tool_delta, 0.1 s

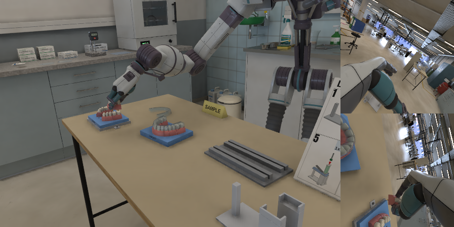R -257 334 1086, -57 78 26, -42 -1 -91, 11, tips 21 34 153, 24 76 155, 9 55 79. L 324 -15 636, -90 40 18, 22 5 98, 119, tips 21 13 152, 30 -130 154, 6 -130 154. Camera 449, -2 34 94, 100 6 0

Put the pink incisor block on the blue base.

R459489535519499523489t501509498i501492498m500500500 L500500500500500500500
